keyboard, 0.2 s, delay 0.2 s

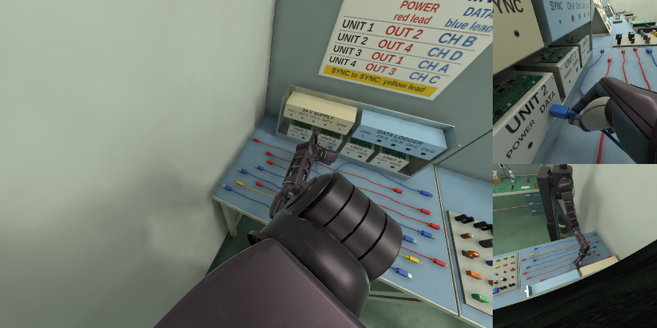R 377 613 494, 33 67 66, 89 1 -45, 0, tips 9 40 103, 14 44 106, 6 38 53, -8 34 48, -18 34 43. Base. Head -45 55. Camera 1525, 0 82 57, 100 0 0

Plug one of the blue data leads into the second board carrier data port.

> a1 s3 ring 0 1 -1
